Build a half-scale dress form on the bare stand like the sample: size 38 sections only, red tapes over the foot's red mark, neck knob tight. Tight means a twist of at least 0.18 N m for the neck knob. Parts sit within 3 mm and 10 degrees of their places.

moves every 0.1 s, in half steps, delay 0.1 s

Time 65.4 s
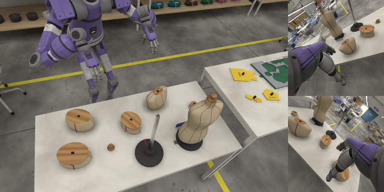C551 R442692448500600500558500419096t515488623i521606624m504606625r487607622e366685455 L521690511500600500442500581096t515512623i521394624m504394625r487393622e525694580

hold
R500492500 L500492500e503488505
R500474500498500500500e506488508 L500474500498500500500e505464512
R500456500e509478515 L500458500e506444518
R500454500e506468518 L500454500e503436521
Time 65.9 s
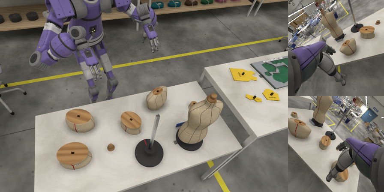C551 R442687448501600499558499419096t515488623i521606624m504606625r487607622e367683456 L521684510500600499442501581096t515512623i521394624m504394625r487393622e526688582

R500464500e501470521 L500464500e498440522
R500486500502500500500e501488519 L500484500502500500500e499460520
R500502500e503504513 L500500500e501484513
L500504500
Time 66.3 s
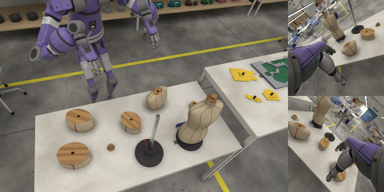C551 R442683448500600500558500419096t515488623i521606624m504606625r487607622e367679460 L521680510500600500442500581096t515512623i521394624m504394625r487393622e526678586

hold
hold
hold
E507504
L500500500 E528518
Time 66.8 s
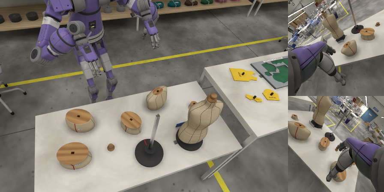C551 R442683448500600500558500419096t515488623i521606624m504606625r487607622e367680460 L521680510500600500442500581096t515512623i521394624m504394625r487393622e526679586

E556536
E575549
E575549
E553534
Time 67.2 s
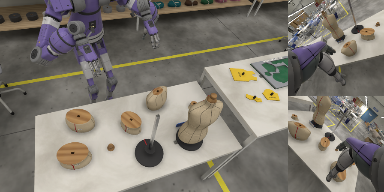C551 R442683448500600500558500419096t515488623i521606624m504606625r487607622e367680460 L521680510500600500442500581096t515512623i521394624m504394625r487393622e526679586

hold
hold
hold
hold
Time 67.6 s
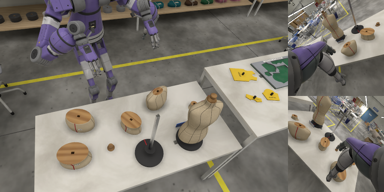C551 R442683448500600500558500419096t515488623i521606624m504606625r487607622e367679460 L521680510500600500442500581096t515512623i521394624m504394625r487393622e526679586

hold
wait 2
B505497506
B514492517
B525485530
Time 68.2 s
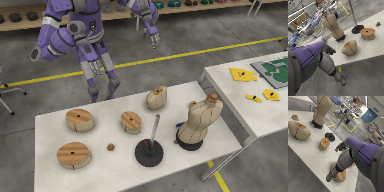C551 R444682446500600499560499420096t515488623i521606624m504606625r487607622e370679456 L522680511500600499440501580096t515512623i521394624m504394625r487393622e526679585

R502504491502500501500 B534479541
B543474551
B550472559
B554470564
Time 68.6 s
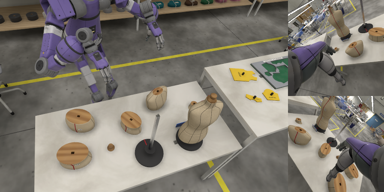C551 R463683431500600500571500430096t515488623i521606624m504606625r487607622e388679430 L530680506500600500429501570096t515512623i521394624m504394625r487393622e524679581

B556469566
B556469567
B553470563
B548473557
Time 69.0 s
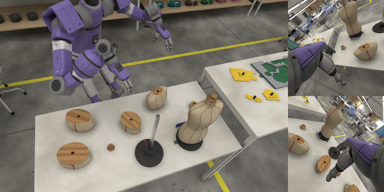C551 R492683415500600500583500445096t515488623i521606624m504606625r487607622e418679401 L543680502500600500417500555096t515512623i521394624m504394625r487393622e521679575

B543476551
B534481541
B524486529
B513492516
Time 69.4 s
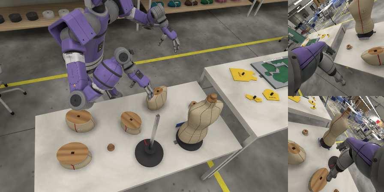C551 R512683408500600500590500456096t515488623i521606624m504606625r487607622e441679385 L552680501500600500410500544096t515512623i521394624m504394625r487393622e521679570

hold
hold
hold
hold
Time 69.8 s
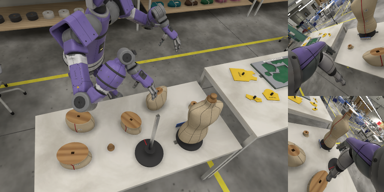C551 R513683409500600500590500457096t515488623i521606624m504606625r487607622e442679384 L552680502500600500410500543096t515512623i521394624m504394625r487393622e521679570

hold
hold
hold
hold
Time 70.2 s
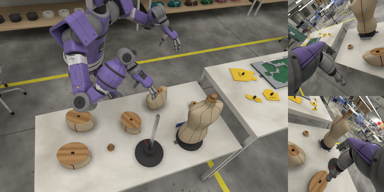C551 R513683408500600500590500457096t515488623i521606624m504606625r487607622e442679384 L552680501500600500410500543096t515512623i521394624m504394625r487393622e521679570

Rt500497499i500504498m500501499
Rt499490495i500512494m500508496r500504498
Rt499483490i500519488m500514491r500508495
Rt502480486i500519487m500516489r500518488
Rt500485488i500515488m500516488r500519486
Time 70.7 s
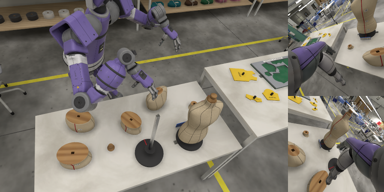C551 R513683408500600500590500457096t514475617i521618618m504616619r487612619e442679384 L552680501500600500410500543096t515512623i521394624m504394625r487393622e521679570

Rt501491492i500508491
Rt498497496m500507494r500508493
Ri500502498
R498502501t500501500i500500501m500501499r500501499
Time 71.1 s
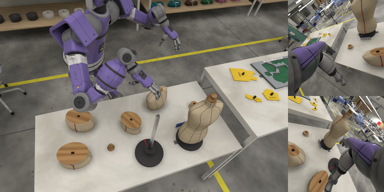C551 R513683408500600500590500457096t515464607i521629607m504629609r487630605e442679384 L552680501500600500410500543096t515512623i521394624m504394625r487393622e521679570

R492512502500492500500i500500501e472492489
R481524502502482499500i500499501e443484479
R470538503504474500500e419486479
R465546506506468499500
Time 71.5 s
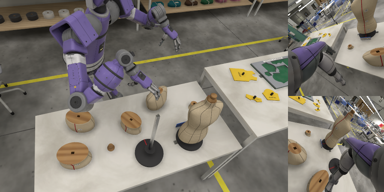C551 R511686409500600501594500465096t515465607i521629608m504630609r487630605e432677381 L552680501500600500410500543096t515512623i521394624m504394625r487393622e521679570

R461550508506464499500
R461552506506464499500e406492503
R460552504506464499500e410486506
R460552504506464499500
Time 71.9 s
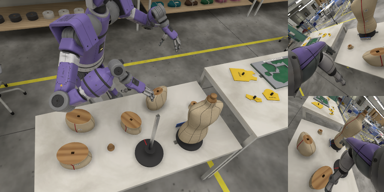C551 R502697410500600505600501491096t515465607i521629608m504630609r487630605e412675381 L552680501500600500410500543096t515512623i521394624m504394625r487393622e521679570

R461552501506464499500
R461552501509464500500
R461550501509466500500
R460550499507466501500
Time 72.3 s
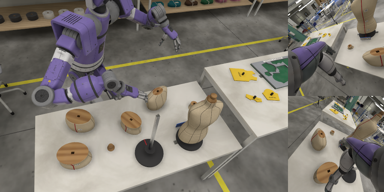C551 R494708411498599510598500518096t515465607i521629608m504630609r487630605e399666380 L552680501500600500410500543096t515512623i521394624m504394625r487393622e521679570

R460548495507464501500
R457548494510464502500
R456544492510464502500
R456540492508464503500e491502504
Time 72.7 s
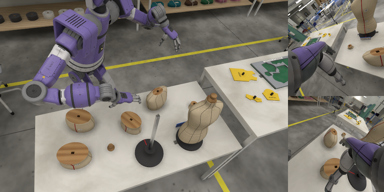C551 R484719410494599515590499543096t515465607i521629608m504630609r487630605e394660379 L552680501500600500410500543096t515512623i521394624m504394625r487393622e521678570

R451538490509464505500
R447534488509466505500
R442528486507464505500
R436520487508464507500
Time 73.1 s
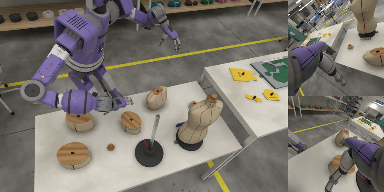C551 R473727408487597519576498565096t515465607i521629608m504630609r487630605e393660380 L552680501500600500410500543096t515512623i521394624m504394625r487393622e521679570

R429512486506464508500
R421508485504464509500
R414502484504464509500
R408496484503464510500
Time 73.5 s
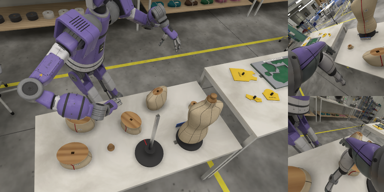C551 R457729405477595518556498583096t515465607i521629608m504630609r487630605e390654379 L552680501500600500410500543096t515512623i521394624m504394625r487393622e521679570

R404496486502464508500
R408498489502466508500
R416506492500470509500
R429516495497474508500
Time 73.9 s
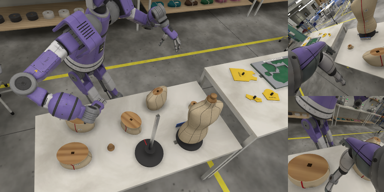C551 R437728402468594513534498594096t515465607i521629608m504630609r487630605e383652383 L552680501500600500410500543096t515512623i521394624m504394625r487393622e521679570

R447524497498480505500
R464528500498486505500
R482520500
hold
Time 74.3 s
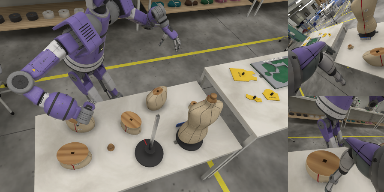C551 R426733401463593508521500598096t515465607i521629608m504630609r487630605e382652384 L552680501500600500410500543096t515512623i521394624m504394625r487393622e521679570

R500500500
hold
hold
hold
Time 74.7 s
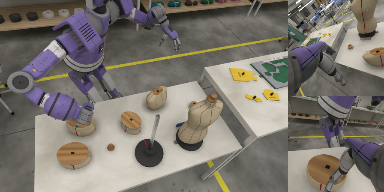C551 R426734401463593508521500598096t515465607i521629608m504630609r487630605e382652384 L552680501500600500410500543096t515512623i521394624m504394625r487393622e521679570

hold
R508500480
R517500463
R523500456
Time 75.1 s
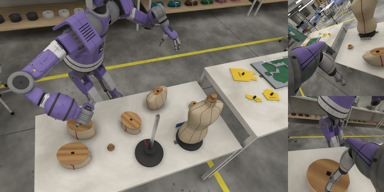C551 R428734398463593508521500598096t515465607i521629608m504630609r487630605e385651382 L552680501500600500410500543096t515512623i521394624m504394625r487393622e521679570

R520500459
R517500465
R513500472e523488484
R507500483e514492491
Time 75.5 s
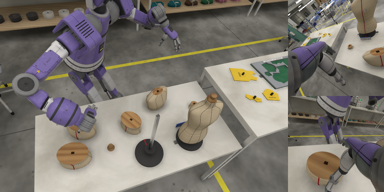C551 R432734390463593508521500598096t515465607i521629608m504630609r487630605e391648378 L552680501500600500410500543096t515512623i521394624m504394625r487393622e521679570

R504500494500502500500e504498498
R500500500
hold
R498504501t500502502i500496503m500497503r500498502
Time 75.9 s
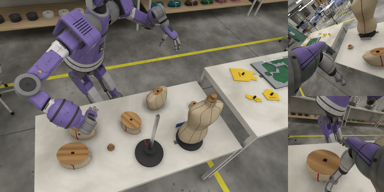C551 R432734389463593508522500598096t515465607i521629608m504630609r487630605e392648377 L552680501500600500410500543096t515512623i521394624m504394625r487393622e521678570

R493516503t500503504i500494504m500495504r500496504
R487528504t500503504i500495504m500495504r500495504
R482538504501498497500t500503503m500496503r500496503
R480542505t500501500i500500501m500499500r500498502
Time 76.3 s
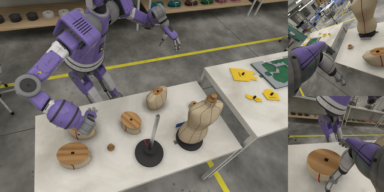C551 R430738390463593508522500598096t515468611i521624612m504625613r487626609e390652379 L552680501500600500410500543096t515512623i521394624m504394625r487393622e521678570

R483538506500500500500t500506503i500496502m500498501
R487534504t500501501i500499500m501500500
R488528503t500504502i500496502m500498501
R492520502t500507504i500495503m500497502
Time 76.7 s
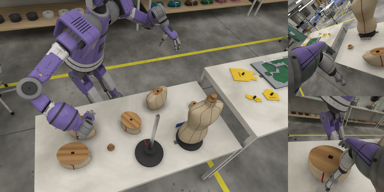C551 R427746391463593508522500598096t515471613i521621613m504624613r487625610e389658382 L552680501500600500410500543096t515512623i521394624m504394625r487393622e521678570

R496510500t500498499i500502499m500501500
Rt500502501i500501499m500501500r500495504
Rt500496498i500505497m500502499r500499500
Ri500502499r500500499
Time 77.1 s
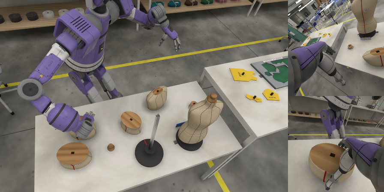C551 R426748391463593508522500598096t515471613i521621613m504623614r488622612e389659382 L552680501500600500410500543096t515512623i521394624m504394625r487393622e521678570

Rt500496498i500500501m500498502r500497502
Ri500496503m500495504
Ri500495504
Ri500495504m500495504r500495503
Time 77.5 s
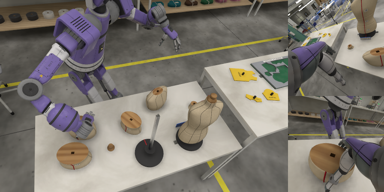C551 R426748391463593508522500598096t515468611i521620615m504621616r488620614e389659382 L552680501500600500410500543096t515512623i521394624m504394625r487393622e521678570

Ri500496503m500495503r500495503
Ri500495504m500495504r500495503
Ri500494504m500495504r500496503
Ri500494504m500495503r500496503
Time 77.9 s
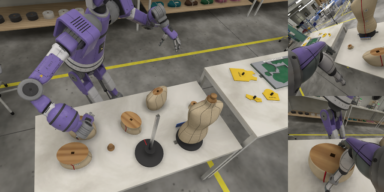C551 R426748391463593508522500598096t515468611i521615619m504615621r488614617e389659382 L552680501500600500410500543096t515512623i521394624m504394625r487393622e521678570

Ri500492504m500494503r500496503
Ri500497501m500493503r500495503
Rr500494502
Rm500495501r500494501
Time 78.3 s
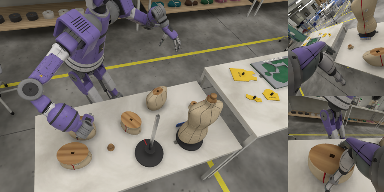C551 R426748391464593508522500598096t515468611i521609622m504608625r488609621e389659382 L552680501500600500410500543096t515512623i521394624m504394625r487393622e521678570

Rt500503502i500497501m500499500r500495501
Rt500511506i500491503m500495500r500497500
Rt501521511i500484505m500492501
Rt501527511i500480504m500488501
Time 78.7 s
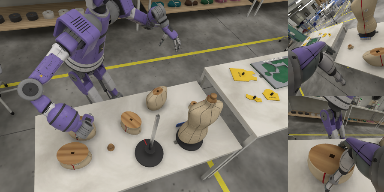C551 R426748391464593508522500598096t515473614i521606623m504606625r488603622e389659382 L552680501500600500410500543096t515512623i521394624m504394625r487393622e521678570

Ri499481504m500488502
Rt501525507i499476505m500484501r500495500
Rt498523505m500483501
Rt497523505i499474505m500482501r500494501
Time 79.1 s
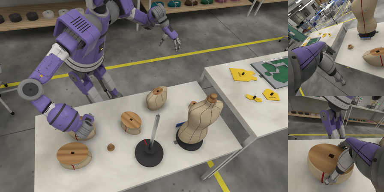C551 R426747391463593509522500598096t518480619i521605624m504604625r488601621e389659382 L552680501500600500410500543096t515512623i521394624m504394625r487393622e521678570

Rt495523505r500494501
R498500501
R497482499t495522505
R502458499
R513436500500508500500t494521504e490448489
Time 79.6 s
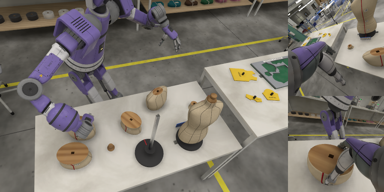C551 R426745391463593508522500598096t517479619i521604625m504603626r487600621e389654380 L552680501500600500410500543096t515512623i521394624m504394625r487393622e521678570

R523424502500518500500e473472509
R538438504499526503500e478490510
R555454503495534504500e498496501
R568474503495536504500t495519504r501493501e514492489
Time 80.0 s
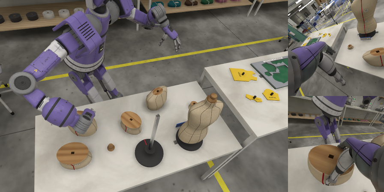C551 R432731391464593513536501593096t515479619i521604625m504603626r487600621e386650381 L552680501500600500410500543096t515512623i521394624m504394625r487393622e521679570

R571484504497536504500e524484482
R569488504497536504500
R569484504496536502500
R567480505496538502500t496518504m501484500
